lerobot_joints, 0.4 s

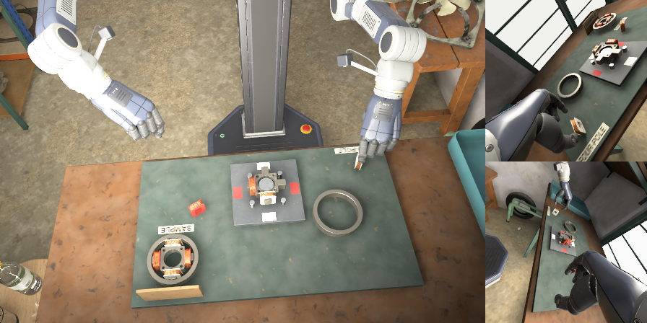R joints 87 63 -91 97 94 -71 -60, 403 -303 964, 1 0 -100, 43 90 0, 27, tips 15 18 124, 14 76 125, 6 44 74, -10 40 66, -22 40 59. L joints 4 0 1 106 15 -73 -25, 444 176 886, 0 0 -100, -94 35 0, 29, tips 15 -17 125, 15 -77 125, 6 -44 74, -10 -40 66, -22 -39 60. Torso joints 669. Camera 923 -97 1644, -53 0 -85, 7 100 -4
{"right_j1.pos": 87.3, "right_j2.pos": 62.6, "right_j3.pos": -91.3, "right_j4.pos": 96.9, "right_j5.pos": 94.0, "right_j6.pos": -71.3, "right_j7.pos": -60.1, "right_grip.pos": 28, "right_thumb_x.pos": 14.8, "right_thumb_y.pos": 18.0, "right_thumb_z.pos": 124.2, "right_index_x.pos": 14.5, "right_index_y.pos": 76.4, "right_index_z.pos": 124.8, "right_middle_x.pos": 6.5, "right_middle_y.pos": 43.8, "right_middle_z.pos": 73.7, "right_ring_x.pos": -9.9, "right_ring_y.pos": 40.0, "right_ring_z.pos": 65.9, "right_little_x.pos": -21.8, "right_little_y.pos": 39.5, "right_little_z.pos": 59.0, "left_j1.pos": 3.9, "left_j2.pos": 0.0, "left_j3.pos": 0.6, "left_j4.pos": 106.4, "left_j5.pos": 15.4, "left_j6.pos": -72.6, "left_j7.pos": -24.8, "left_grip.pos": 30, "left_thumb_x.pos": 14.8, "left_thumb_y.pos": -16.5, "left_thumb_z.pos": 124.6, "left_index_x.pos": 15.1, "left_index_y.pos": -76.9, "left_index_z.pos": 125.2, "left_middle_x.pos": 6.1, "left_middle_y.pos": -43.7, "left_middle_z.pos": 74.3, "left_ring_x.pos": -9.8, "left_ring_y.pos": -40.3, "left_ring_z.pos": 66.3, "left_little_x.pos": -21.5, "left_little_y.pos": -39.2, "left_little_z.pos": 59.8, "t1.pos": 669.1}

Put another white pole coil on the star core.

{"right_j1.pos": 95.3, "right_j2.pos": 61.9, "right_j3.pos": -90.9, "right_j4.pos": 95.4, "right_j5.pos": 95.1, "right_j6.pos": -74.0, "right_j7.pos": -64.6, "right_grip.pos": 28, "right_thumb_x.pos": 14.9, "right_thumb_y.pos": 17.8, "right_thumb_z.pos": 124.2, "right_index_x.pos": 14.4, "right_index_y.pos": 76.1, "right_index_z.pos": 124.8, "right_middle_x.pos": 6.5, "right_middle_y.pos": 43.9, "right_middle_z.pos": 73.8, "right_ring_x.pos": -9.9, "right_ring_y.pos": 40.0, "right_ring_z.pos": 66.0, "right_little_x.pos": -21.7, "right_little_y.pos": 39.6, "right_little_z.pos": 59.1, "left_j1.pos": 3.8, "left_j2.pos": 0.3, "left_j3.pos": 0.6, "left_j4.pos": 106.3, "left_j5.pos": 15.3, "left_j6.pos": -72.8, "left_j7.pos": -24.7, "left_grip.pos": 30, "left_thumb_x.pos": 14.4, "left_thumb_y.pos": -16.1, "left_thumb_z.pos": 124.4, "left_index_x.pos": 14.6, "left_index_y.pos": -77.5, "left_index_z.pos": 125.8, "left_middle_x.pos": 6.1, "left_middle_y.pos": -43.8, "left_middle_z.pos": 74.3, "left_ring_x.pos": -9.8, "left_ring_y.pos": -40.3, "left_ring_z.pos": 66.4, "left_little_x.pos": -21.4, "left_little_y.pos": -39.3, "left_little_z.pos": 59.8, "t1.pos": 669.0}
